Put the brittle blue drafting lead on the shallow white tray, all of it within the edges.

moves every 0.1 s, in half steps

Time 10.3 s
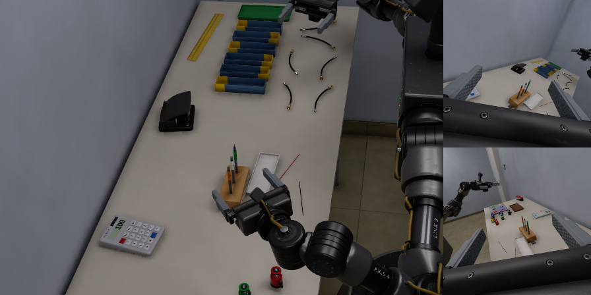C540 R538769690449507415414497551110e607806782 L495770538458507590590494543110e580801476

hold
L497506511
L494514529500502500500
L490526555500506500500
L484538580500512500500
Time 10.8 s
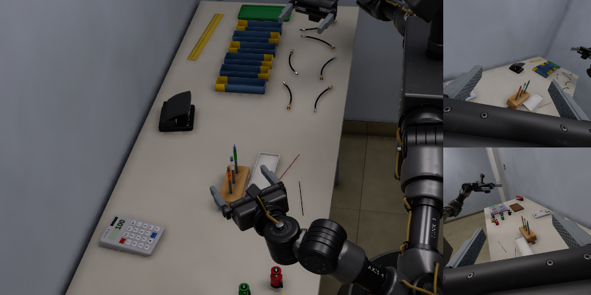C540 R538769690449507415414497551110e607806782 L493774546461507592592494540110e579801477

L485538582501514502500
L488530564501514502500
L492522550501516502500e484456496
L494520543500516500500e480444496
L494522542500514500500e479454500
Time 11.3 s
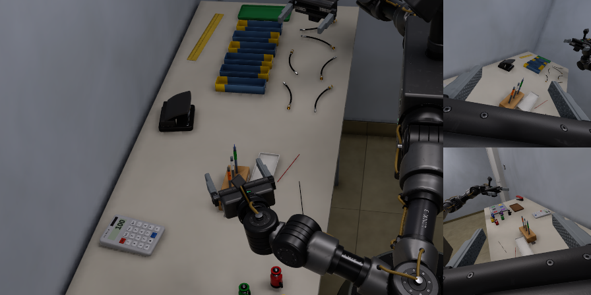C540 R538769689449507415414497551110e607806782 L491780560473507596596495528110e574792476

L494520537501512502500e475480506
L493516531501512502500e464512513
L494514529500514500500e458536521
L494514529500514500500e453542525
L497514530500514500500e456538526
